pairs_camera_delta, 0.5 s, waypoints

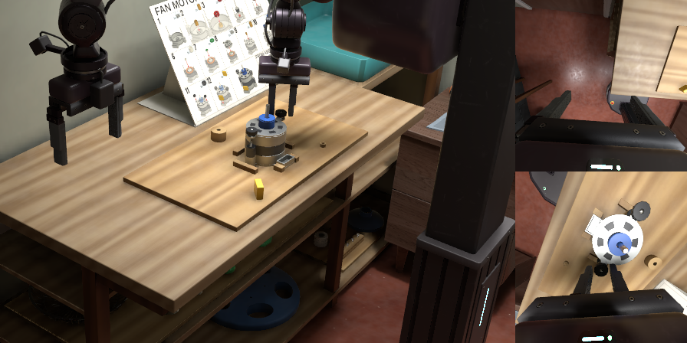R 53 -139 1926, -5 86 50, -100 -4 -3, 32. L -268 -46 1362, -5 86 50, 57 -38 72, 110. Base. Camera 953, 6 -86 -50

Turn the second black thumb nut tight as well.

R: position x=+0 y=+0 z=-1 rotation rx=+3.2 ry=-54.2 rz=-31.2 | L: position x=+0 y=+0 z=+0 | base forward=+0 left=-1 turn_left=+0.0
